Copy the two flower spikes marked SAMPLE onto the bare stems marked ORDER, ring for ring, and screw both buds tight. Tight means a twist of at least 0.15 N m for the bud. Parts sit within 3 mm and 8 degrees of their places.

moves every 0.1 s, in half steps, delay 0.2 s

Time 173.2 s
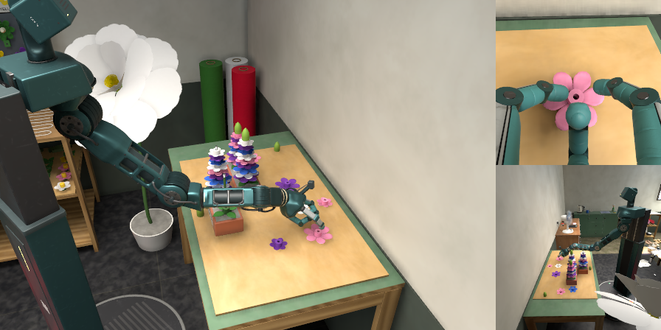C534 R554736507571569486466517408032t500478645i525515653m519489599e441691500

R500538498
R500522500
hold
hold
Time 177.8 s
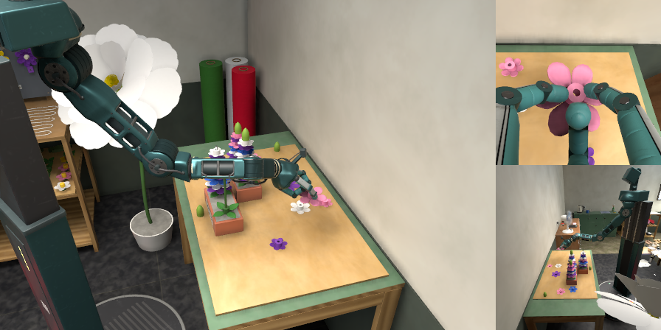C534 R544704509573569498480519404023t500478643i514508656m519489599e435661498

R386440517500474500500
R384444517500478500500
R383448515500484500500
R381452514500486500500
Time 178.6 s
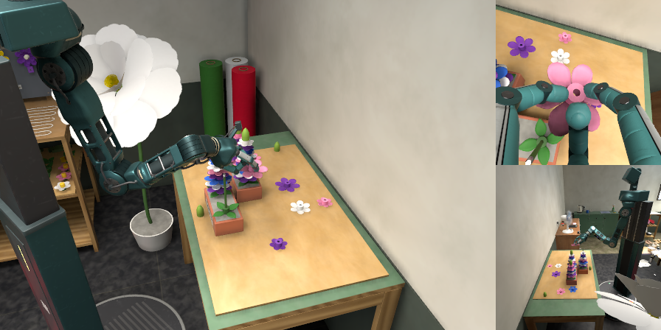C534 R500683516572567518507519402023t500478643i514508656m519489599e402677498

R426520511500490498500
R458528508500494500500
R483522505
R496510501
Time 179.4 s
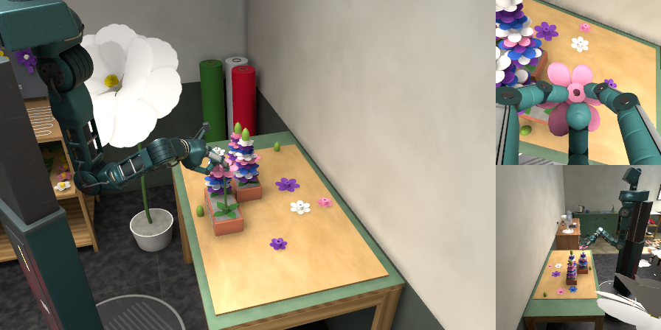C534 R477685519570567525517519403023t500478643i514508656m519489599e381680502

R504512499488500489500
R502510500
R500510500
R500510498
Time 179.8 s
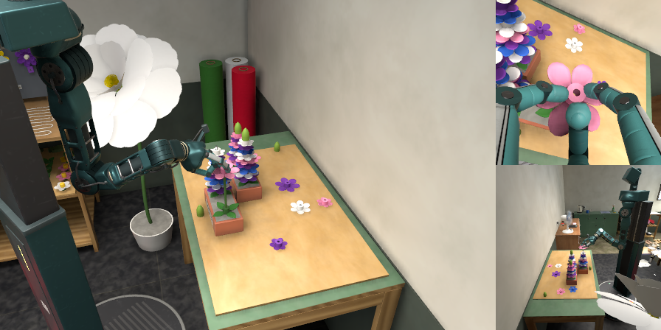C534 R477687519574564520518511402023t500478643i514508656m519489599e379680502

R500510500
R500512500
hold
hold
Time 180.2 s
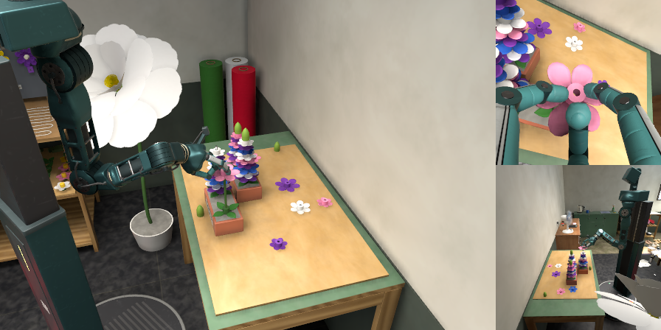C534 R478689518574564520517511402023t500478643i514508656m519489599e378680502

hold
R500504500
R500510500
R500530500498500498500
R500550500497500495500
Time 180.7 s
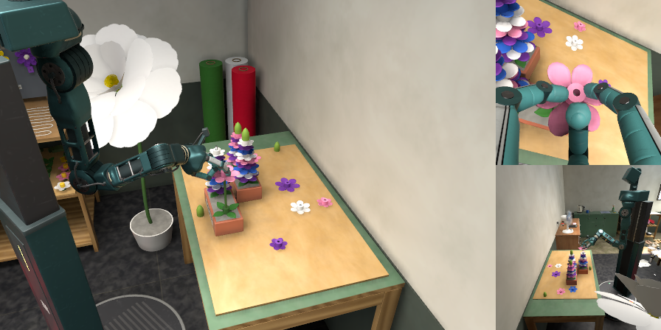C534 R478690518574564520517511402023t500478643i514508656m519489599e378679502

R500574500497500495500t500504501
R500592500497500495500t500507500
R500600500496500497500t500509499
R500598500t500511496
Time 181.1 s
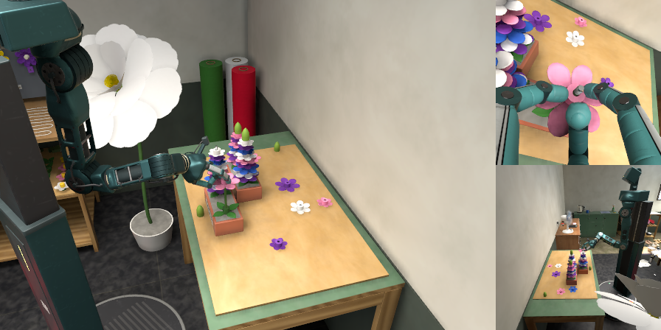C534 R477698518576562520518509402023t500478643i514508655m519489599e374679503

R502580500
R502560498t500508496
R503530496
R503510496
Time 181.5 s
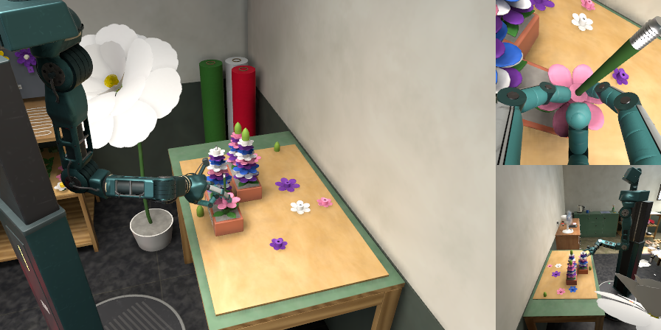C534 R477718519576562519518507402022t500481644i516509656m519489599e372679504

hold
hold
Rt500494502i504502500
Rt500492501
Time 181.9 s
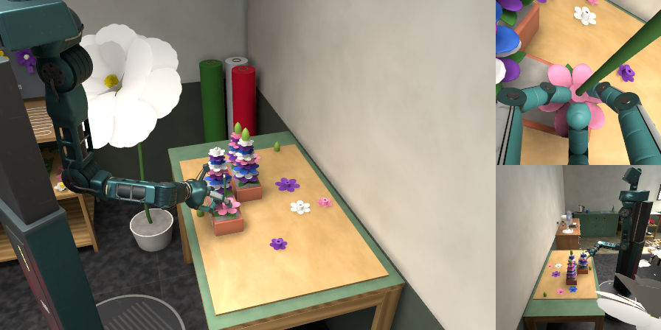C534 R477723519577561519518507402022t500482644i516509657m519489599e372679503

Rt500494500i504502500
Rt500495500i504502500
Rt500501500i504502500
Rt500503500i504502499
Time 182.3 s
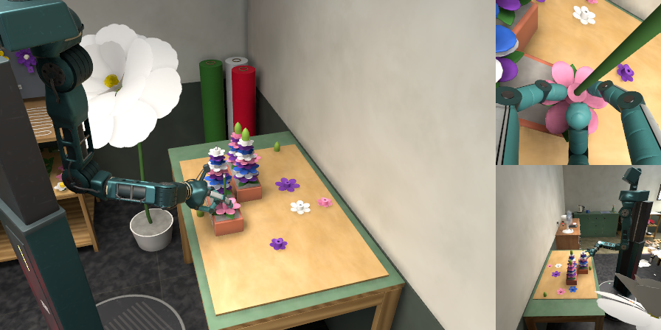C534 R477723518577562519518507402029t500475645i519511656m519489599e372679503

Rt500504500i504502499
Ri504502499
Rt500502500i504502499
Rt500503498i503502499
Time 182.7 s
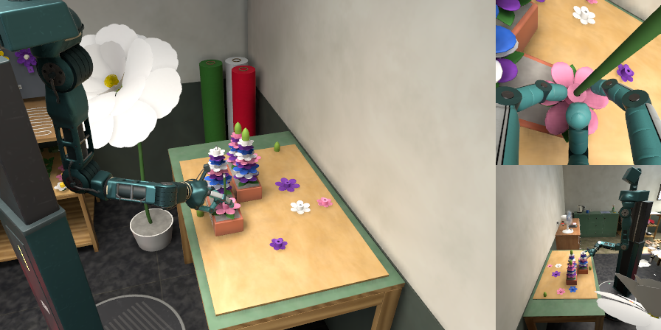C534 R477723519577562519518507402031t500477644i523513656m519489599e372679503

Rt500502498i501501499
Ri500500498
Rt500501498i499499498
hold
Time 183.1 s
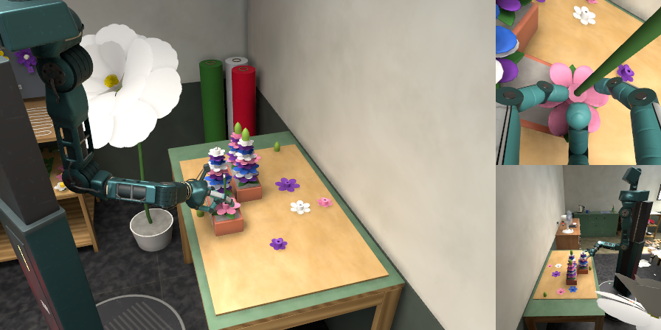C534 R477723519576562519518507402032t500479644i527515655m519489599e372679503

hold
Rt500501498
Rt500502498
Rt500503498
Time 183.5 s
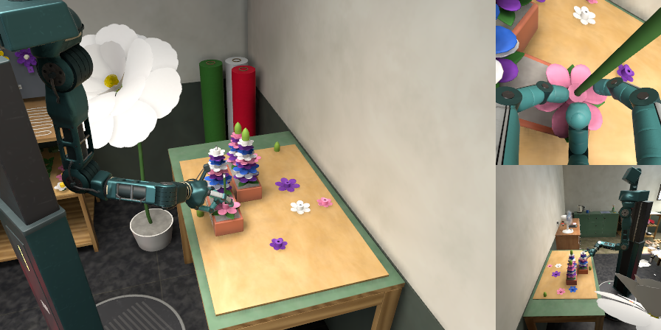C534 R477723519576562519518507402031t500479642i525515653m519489599e372679503

Rt500503499
Rt500504499
Rt500504500
hold
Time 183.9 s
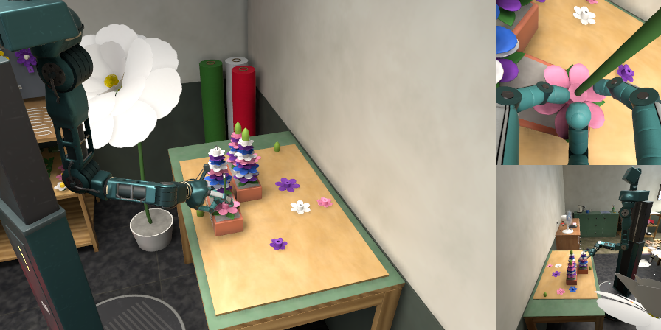C534 R477723519576562519518507402031t500479641i525515653m519489599e372679503

Rt500503500
Rt500502500
R499496496t500501500
R493480484t500499500
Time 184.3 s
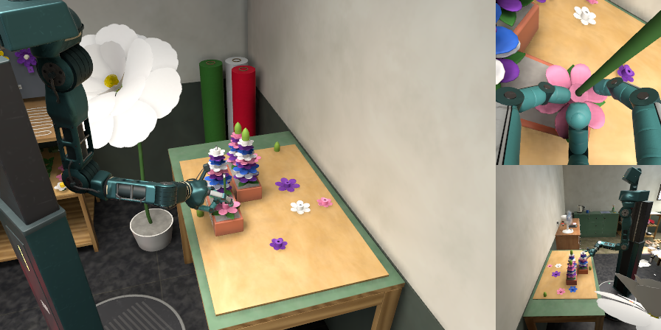C534 R477723519576562519518507402030t500481642i525515653m519489599e372679503

R488460471502500500500t500499499
R490432451502498500500t500499499
R500416439502494502500t500500499
R535414432496490507500t500500501
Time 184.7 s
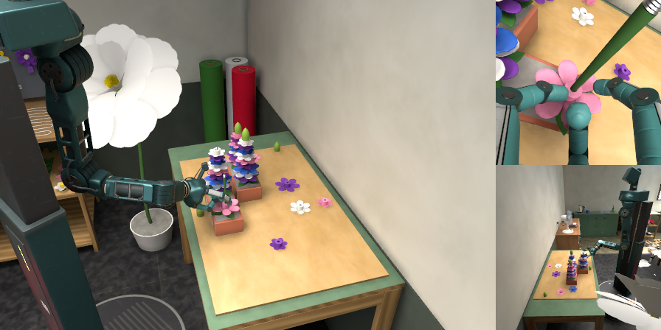C534 R476719516576562519518508402031t500479643i525515653m519489599e371679504

R566424436493490513500t500500501
R591440455490494516500
R594460481490500518500t500500501
R574480505490500516500
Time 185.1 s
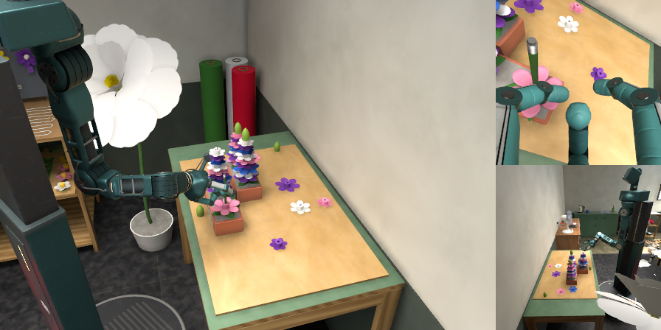C534 R479704505573564522523507403031t500479643i525515653m519489599e385680500

R547496520494500511500
R521500517
R505500507
hold
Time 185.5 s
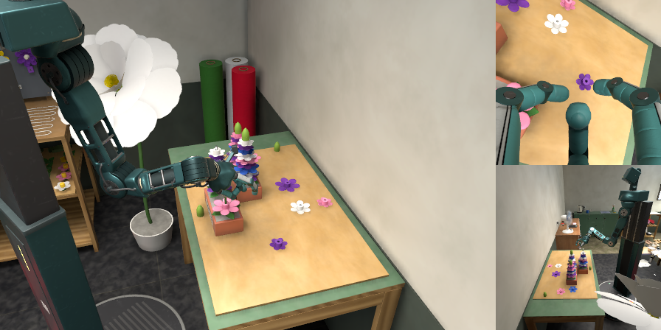C534 R497698502564574519524504403032t500479644i525515653m519489599e404677494

hold
hold
hold
B504500500
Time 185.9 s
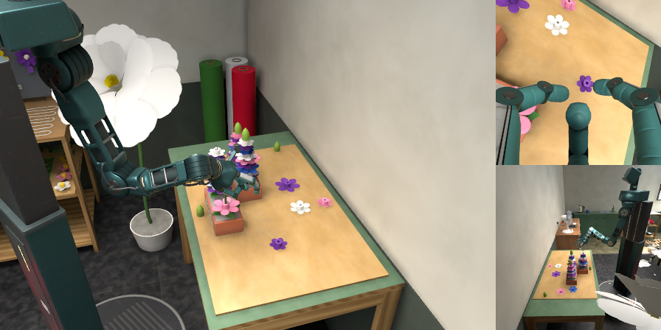C534 R497698503564575518524504403031t500479644i525515653m519489599e405676494

B516500500
B532500500
B546500500
B555500500
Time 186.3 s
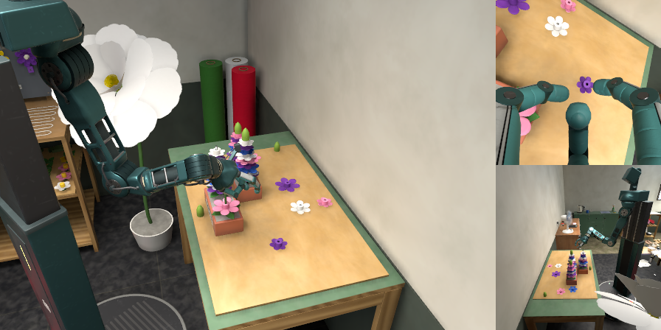C534 R498698504564574519524504403031t500479644i525515653m519489599e406676496

B559500500
B558500500
B552500500
B542500500
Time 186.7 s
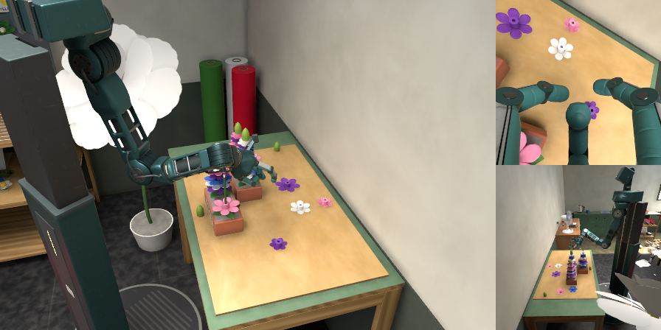C534 R511698518564574518524504403031t500479644i525515653m519489599e421676511

B528500500
B513500500
hold
hold
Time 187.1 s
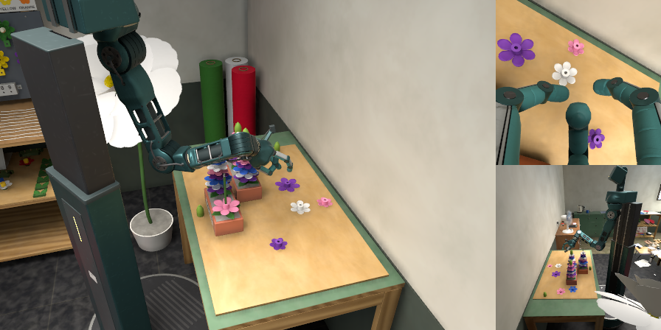C534 R526698534564575518523503403031t500479644i525515653m519489599e433676525

hold
hold
hold
R517506518497496504500
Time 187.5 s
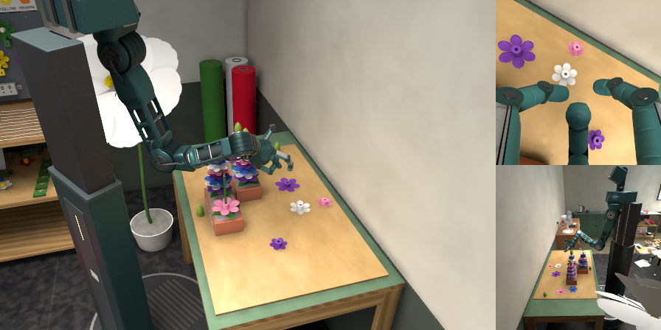C534 R526698533564574518523504403031t500479644i525515653m519489599e434676525

R528512530496490507500
R540528553494480511500
R543546576493472513500
R539560596494470511500
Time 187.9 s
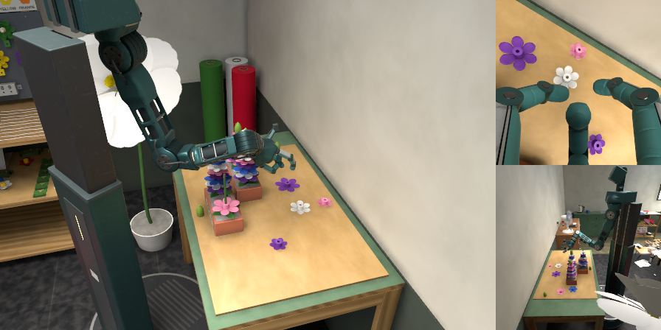C534 R529699537562576519526503404031t500479644i525515653m519489599e437675525

R530570602494470509500
R515576603494472507500
R502580598495474505500
R493582582495476503500
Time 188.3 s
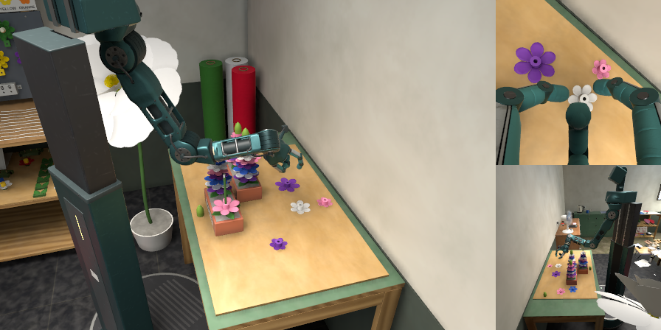C534 R537711555551582527545501411031t500479644i525515653m519489599e450670529

R488582567497480504500
R489568543498488502500
R490552520498494502500
R493528505
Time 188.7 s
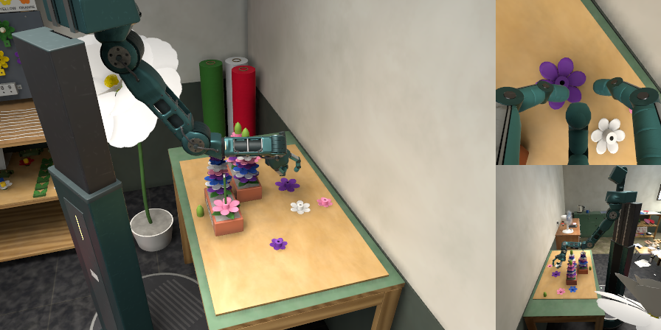C534 R536728573543585532560500420031t500479644i525515653m519489599e458666536

hold
hold
R500500500
hold
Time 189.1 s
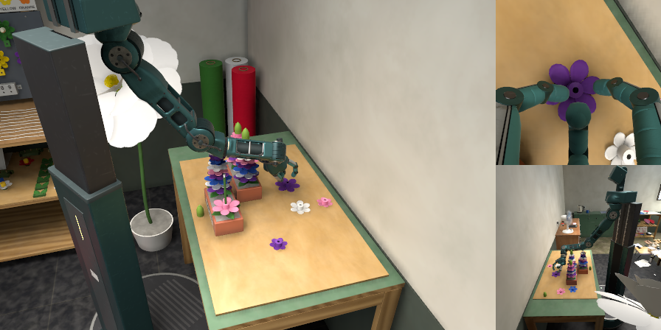C534 R535735576541585532562500422031t500479644i525515653m519489599e460665537

R502508500
R504526501
R504538499
R504540501
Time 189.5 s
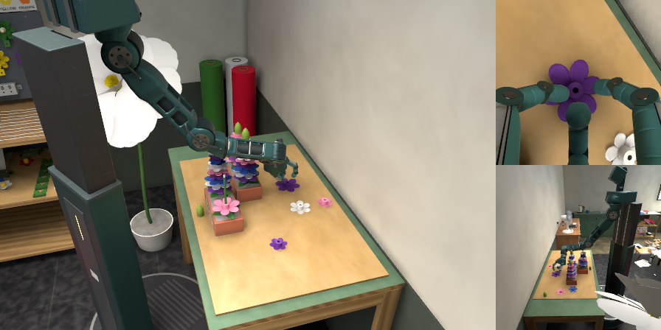C534 R535736576541585532562500421031t500479644i525515653m519489599e460664537

R502530500
R500514500
hold
R500498500500500498500
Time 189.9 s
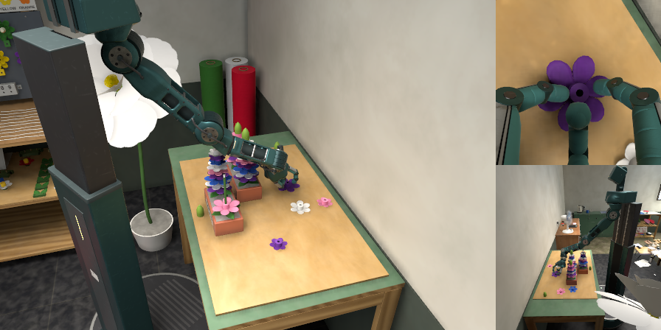C534 R536743576541585532562500421031t500479644i525515653m519489599e467659538

hold
hold
R500500500
Rt500501500i496498501
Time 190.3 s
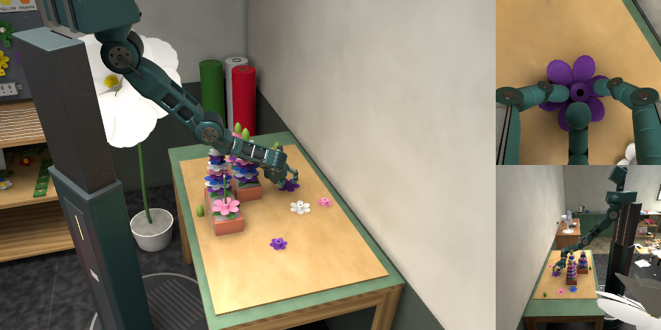C534 R536744576542585532562499422031t500479644i525515653m519489599e467659538

hold
Ri496498501
Ri496498501
Ri496498501
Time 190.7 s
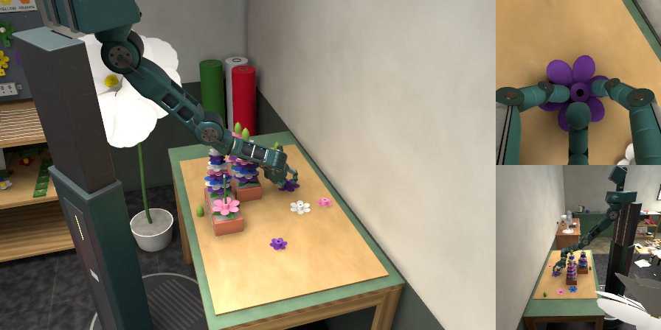C534 R536744576542585532562499422029t500479644i523513653m519489599e467659538

Ri496498501
Ri496498501
Ri496498501
Ri495497500
